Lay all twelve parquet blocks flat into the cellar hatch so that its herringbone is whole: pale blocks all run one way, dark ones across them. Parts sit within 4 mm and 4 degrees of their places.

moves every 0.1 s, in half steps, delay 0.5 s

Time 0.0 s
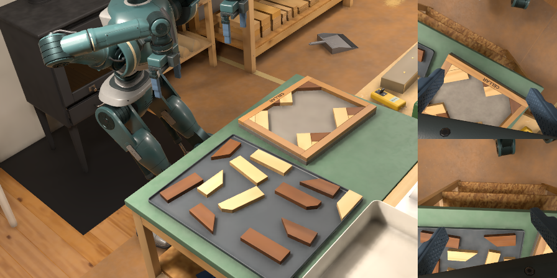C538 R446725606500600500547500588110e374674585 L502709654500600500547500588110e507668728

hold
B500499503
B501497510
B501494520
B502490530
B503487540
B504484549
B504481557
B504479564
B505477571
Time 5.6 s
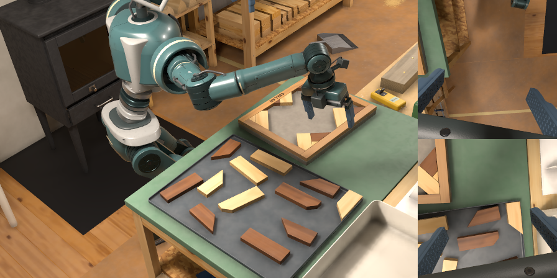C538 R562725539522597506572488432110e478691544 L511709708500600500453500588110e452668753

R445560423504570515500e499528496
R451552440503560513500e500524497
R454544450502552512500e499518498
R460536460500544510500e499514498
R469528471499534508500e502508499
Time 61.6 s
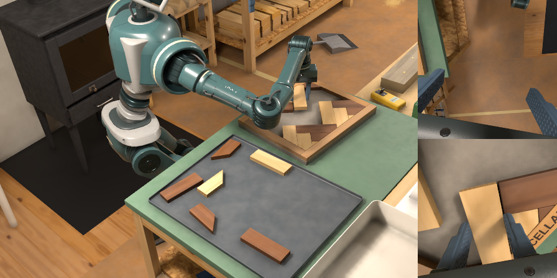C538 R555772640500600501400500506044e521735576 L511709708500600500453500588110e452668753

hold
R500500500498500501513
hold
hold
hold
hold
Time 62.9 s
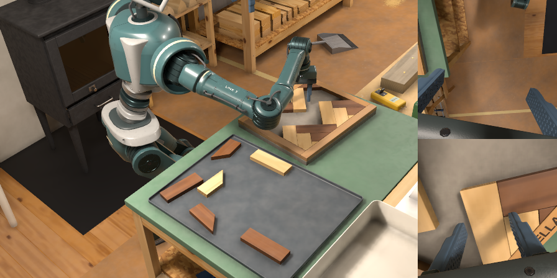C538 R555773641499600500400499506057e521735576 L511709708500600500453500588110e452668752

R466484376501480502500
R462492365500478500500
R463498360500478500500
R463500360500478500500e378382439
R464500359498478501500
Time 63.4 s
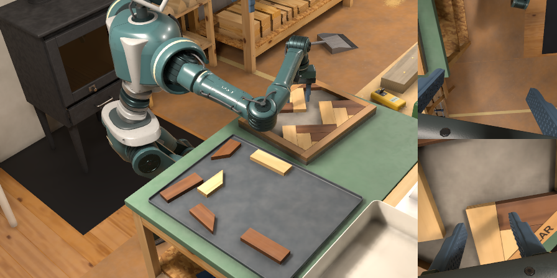C538 R551766626500600501400500498057e514728563 L511709708500600500453500588110e452668753

R463500357500478500500
R462500358500478500500
R463500360500478500500
R464502359499476498500e421474498
R464502361499476498500e433490498
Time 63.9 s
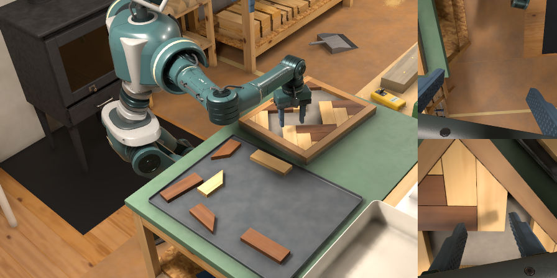C538 R541765591499600501402499478057e483700544 L511709708500600500453500588110e452668753

R461502361498476501500e445498499
R463502360498476501500e458504499
R463502360499476498500e467510498
R463502360499476498500e481516495
R463502360497476500500e492522494
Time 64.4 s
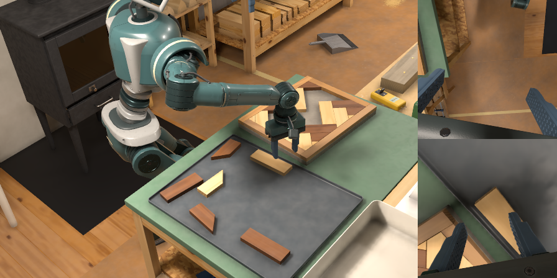C538 R532765558500600501408500461057e464689542 L511709708500600500453500588110e452668753

R464504361498476501500e504528492
R466508360498476501500
R468512366499478498500
R472514383499480498500
R478514407497484500500
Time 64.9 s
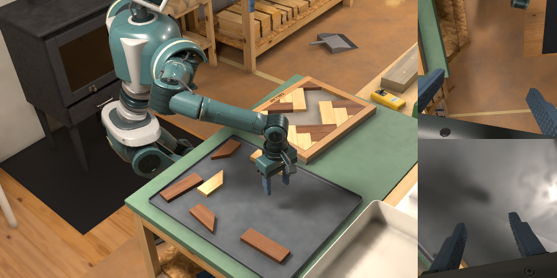C538 R522765521499600500418500443057e453691542 L511709708500600500453500588110e452668752

R487512440497488500500
R496510470
hold
R503502497
R503500500
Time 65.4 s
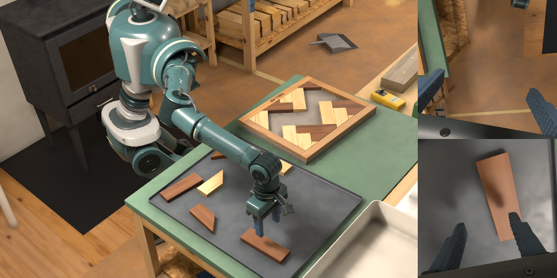C538 R512768485499600500431500428057e461702539 L511709708500600500453500588110e452668753

hold
R500502500
R503508500
R506516501498498501500
R506524501
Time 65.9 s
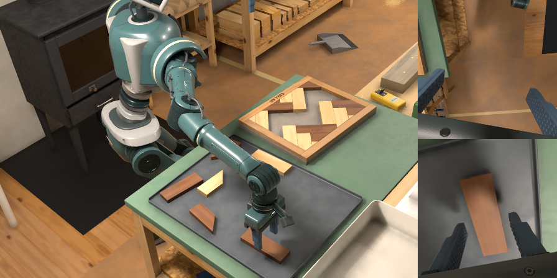C538 R511769481500600499433499426057e464704539 L511709708500600500453500588110e452668753

R504528499
R503524500
R501516502
R500508500
R500504500500500500483
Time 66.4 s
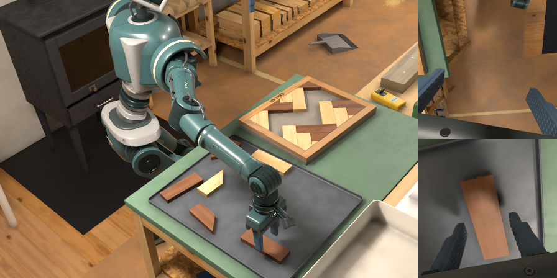C538 R512772481499600499433498425057e465705539 L511709708500600500453500588110e452668752

hold
hold
hold
hold
hold
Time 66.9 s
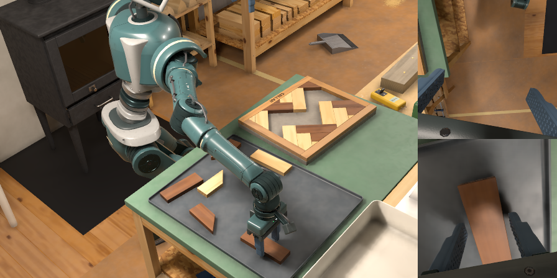C538 R512776481499600498433498426054e466707539 L511709708500600500453500588110e452668752

R500488500500500500494
R500474500
R499458506
R501448514500498500500
R506448536501494502500e470470504
R513452564501490502500e457468504
R522466596500488500500e448462506
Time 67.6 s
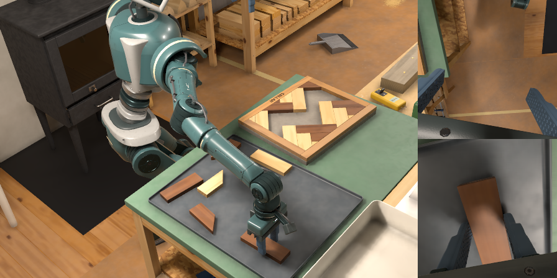C538 R512776481499600499433498426044e466707539 L511709708500600500453500588110e452668752

R527482615502486499500
R529494627502484499500
R530498631503482500500
R530500631503482500500
R532500631503482500500e500492503
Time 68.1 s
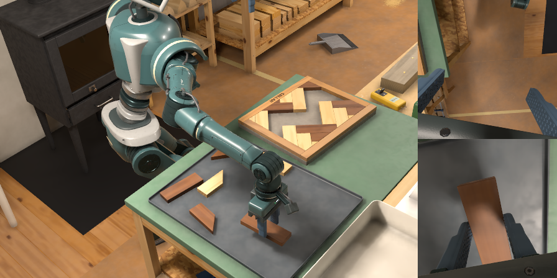C538 R515763491498600498437498422044e457697540 L511709708500600500453500588110e452668752

R530500631503482500500e510498500
R532500634503482500500e520498499
R531500632500482500500e533500499
R531500632500482500500
R531500630503482500500
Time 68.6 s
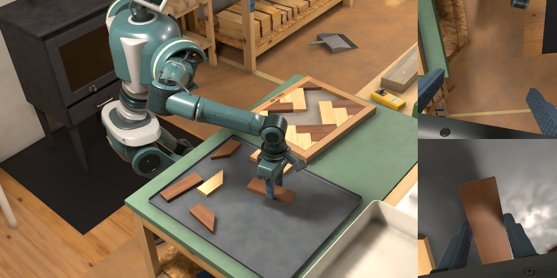C538 R522761524499600498450498414044e451691542 L511709708500600500453500588110e452668752

R531500630503482500500
R530498628500484500500
R530498631500482500500
R530500628503482500500e599560510
R530504628503482500500
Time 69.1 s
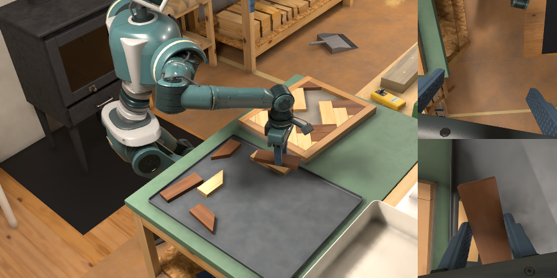C538 R530761558499600498464498407044e461691542 L511709708500600500453500588110e452668752

R531510630500482500500
R529518624500484500500
R526522611502486499500
R521524592502488499500
R513518557500492500500
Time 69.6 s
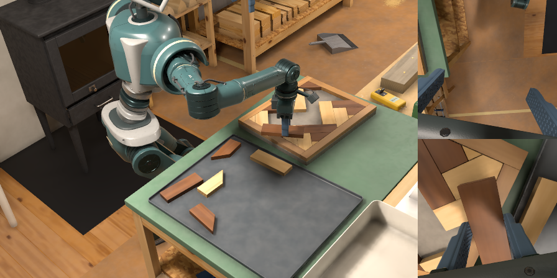C538 R538762589499600499478499402044e479699543 L511709708500600500453500588110e452668752

R507514531
R503508510
hold
R500500500
hold
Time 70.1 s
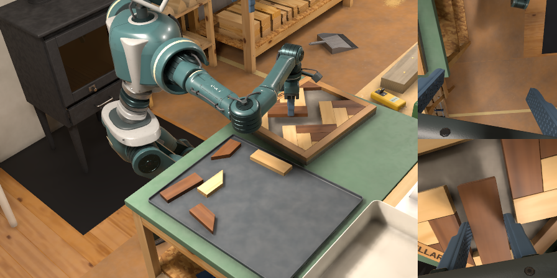C538 R545766618500600500491500400044e506721555 L511709708500600500453500588110e452668752

R500500500500498500500
R498504501
R498506501
R498508501
R498510501
R500510500
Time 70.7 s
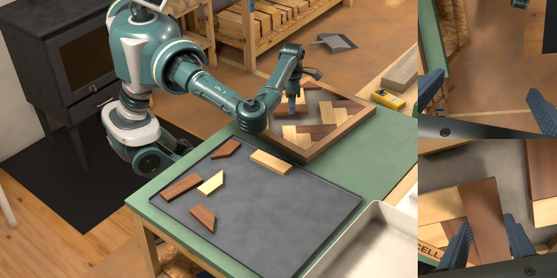C538 R546768622499600499493499400044e509725558 L511709708500600500453500588110e452668752

R500510500
R498510501
R497510503
R497508503
R497506503
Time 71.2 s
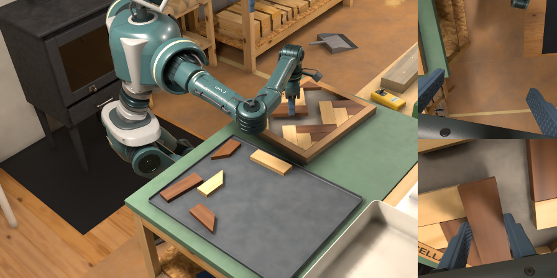C538 R545770623499600500494499400044e509725558 L511709708500600500453500588110e452668752

hold
hold
hold
R498500501500500500513
hold
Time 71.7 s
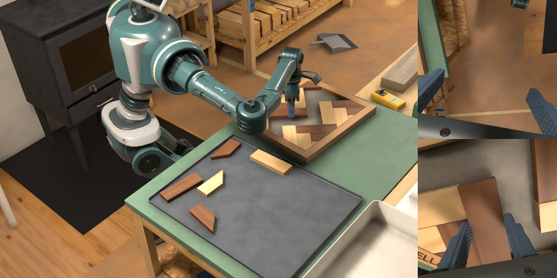C538 R545772623499600499494499400044e509725558 L511709708500600500453500588110e452668752

hold
hold
hold
hold
R500488500
R502474499
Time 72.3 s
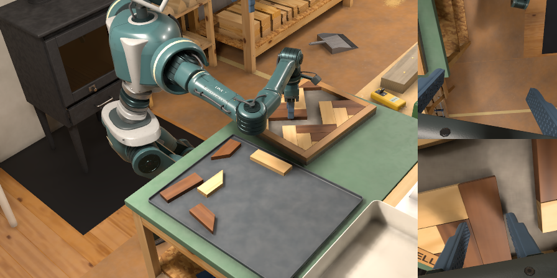C538 R545773623499600499494499400054e509725558 L511709708500600500453500588110e452668752

R499458496500498500500
R495448488500494500500
R485446469500486500500
R473452445502478499500
R463468420502468499500
R454484403500462500500
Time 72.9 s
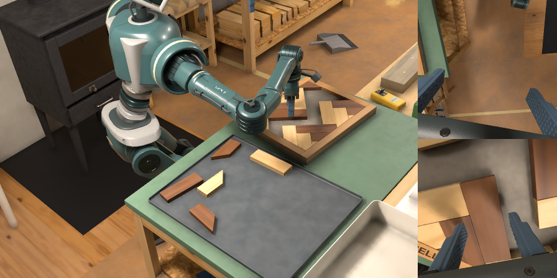C538 R545769623499600499494499400057e509725559 L511709708500600500453500588110e452668752

R452494394500458500500e373402446
R451500396500458500500e370418461
R458500410502462499500
R466500427500470500500
R478500451500480500500
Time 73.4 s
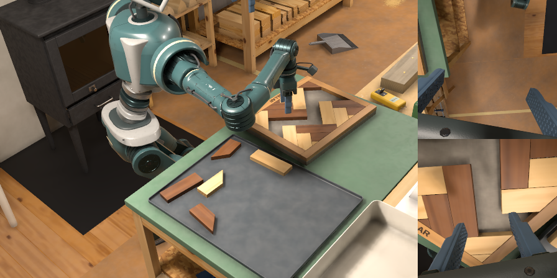C538 R539758610500600500513500401057e500715550 L511709708500600500453500588110e452668752

R488502473500488500500
R497500490
R500500497
hold
hold
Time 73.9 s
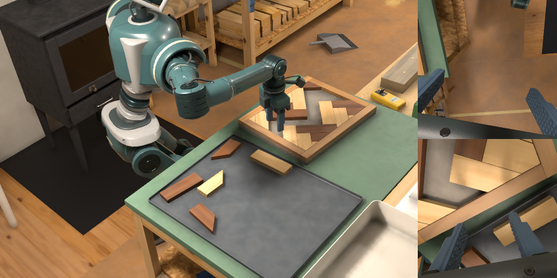C538 R528757587501600500544500410057e470696541 L511709708500600500453500588110e452668752

B501501498
B504506491
B508513482
B513520472
B517525464
B521529457
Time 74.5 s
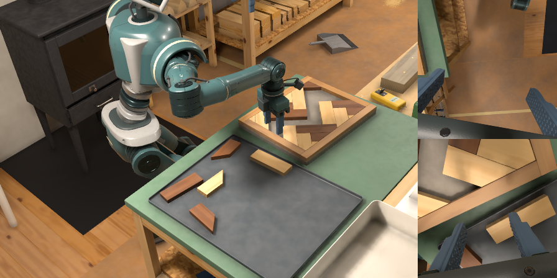C538 R527758585501600500547500412057e466694541 L511709708500600500453500588110e452668752

B523532452
B524534449
B525535447
B524534449
B522531453
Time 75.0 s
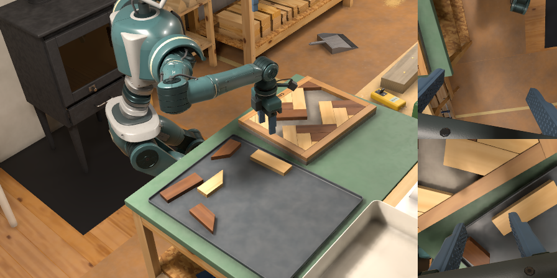C538 R520758586501600500537500407057e454694549 L517709710500600500462500593110e463668761

B520528458
B516524465
B512519472
B508512482
hold
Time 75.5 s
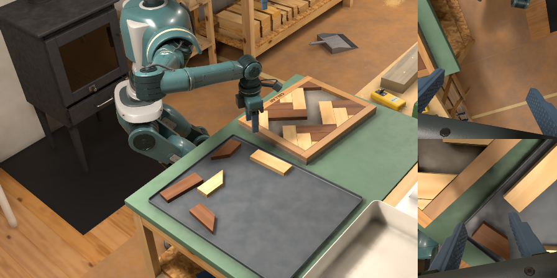C538 R508758590501600500520500402057e437694566 L528709713500600500480500598110e485668772

hold
hold
hold
hold
R496500495500498500500
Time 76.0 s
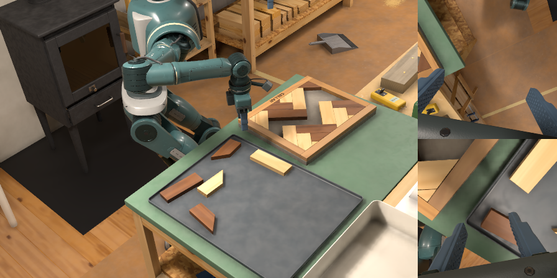C538 R503757593501600500511500401057e430694575 L534709713500600500489500599110e495668776

R486500486500496500500
R465500467500490500500
R443502446500482500500
R422504424500474500500
R407510411500470500500e413498545
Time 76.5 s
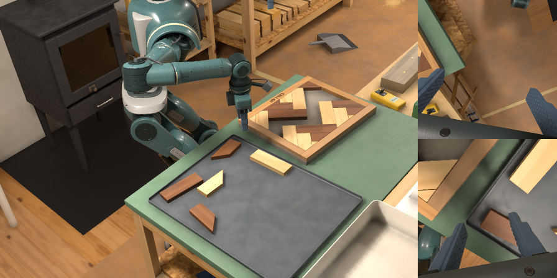C538 R503758593501600500512500401057e430694575 L533709713500600500488500599110e495668776

R400518403498468501500e419506546
R399524402498468501500e430514541
R399530402498468501500
R403532406498468501500
R413532416498470501500
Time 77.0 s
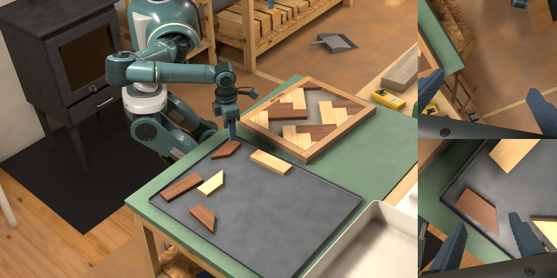C538 R489758580500600500526500403057e417691581 L533709713500600500488500599110e495668777

R430528430498476501500
R456520456498484501500
R478514479498492501500
R494506492
R497502497
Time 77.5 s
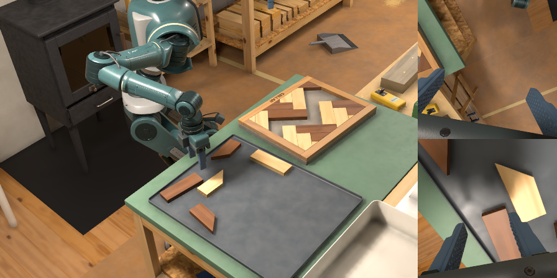C538 R463765555500600500552500414057e400694591 L533709713500600500488500599110e495668777

hold
hold
R503508500
R502518499
R502528499e501516494
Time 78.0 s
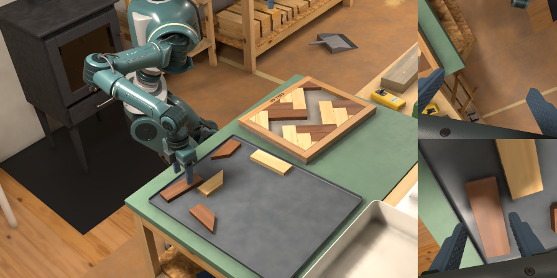C538 R454769547499600499560500420057e398697592 L533709713500600500488500599110e495668777

R500530500
R502524499
R500518500
R500510500
R500506500500500500483
hold
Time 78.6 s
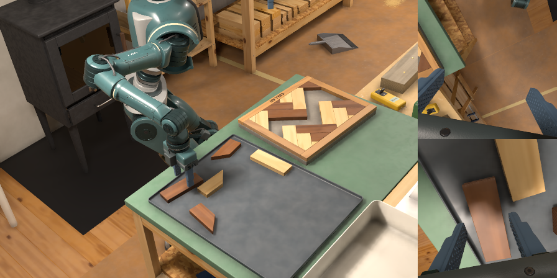C538 R454772546499600499560500420057e398698591 L533709713500600500488500599110e495668776

hold
hold
hold
hold
R500498500499500498494
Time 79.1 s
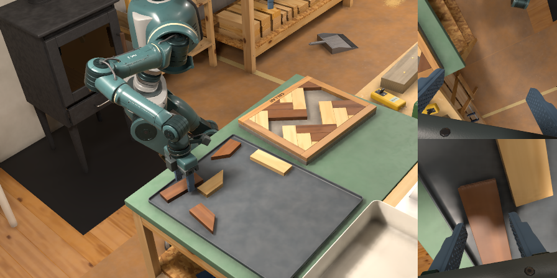C538 R454776546499600499560500420057e398700591 L533709713500600500488500599110e495668776

hold
hold
R500500500
hold
R500498500
R500488500
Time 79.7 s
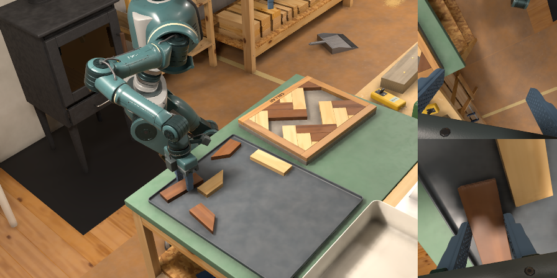C538 R454776546500600499560499420044e398700591 L533709713500600500488500599110e495668776

R501476502
R504460505
R512448508501502502500
R532446520501506502500e510482497
R559452537501512502500e523482487
R584468555501516502500e538484474
R601484567503520503500e554488461
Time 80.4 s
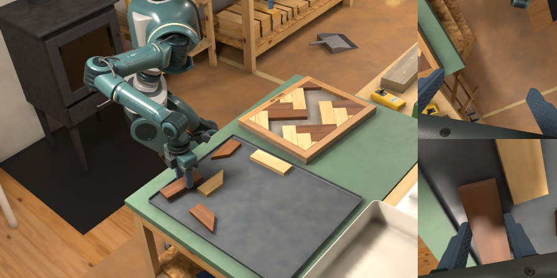C538 R455773546500600499560499420044e398699591 L533709713500600500488500599110e495668776

R609494571501522502500e569494454
R614498572501524502500e579500451
R614500572501524502500e589508451
R615500574503524500500e596516453
R615500574503522500500e604526456
